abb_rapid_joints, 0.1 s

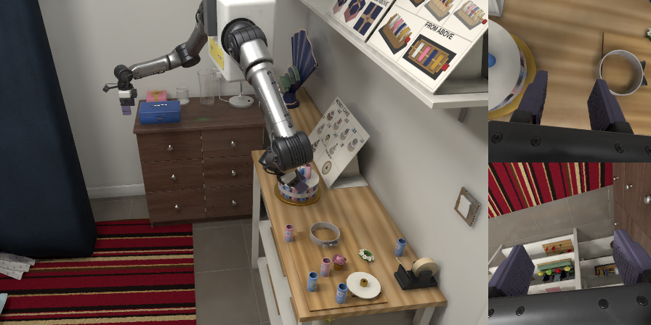R joints 9 47 -19 91 -132 86 28, 432 -446 241, 0 0 -100, -24 -97 0, 94. L joints -11 57 -91 115 36 -72 64, -166 294 170, -71 15 -69, 21 98 -1, 50. Torso joints 703. Base. Camera 435 1455 1098, -25 -80 -54, -95 30 0
T_ROB_R: MoveAbsJ [9.4,47.2,-19.2,91.3,-132.3,85.7,27.8], vmax, fine, tool0;
T_ROB_R: g_MoveTo 94.0;
T_ROB_L: MoveAbsJ [-10.8,56.5,-90.6,114.9,35.8,-72.1,63.5], vmax, fine, tool0;
T_ROB_L: g_MoveTo 49.5;
Set_torso [703.4];
Set_base [0.0,0.0,0.0];

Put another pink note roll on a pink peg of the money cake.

T_ROB_L: MoveAbsJ [-7.6,60.4,-89.2,111.5,40.7,-69.1,55.9], vmax, fine, tool0;
Set_base [0.1,0.1,0.0];
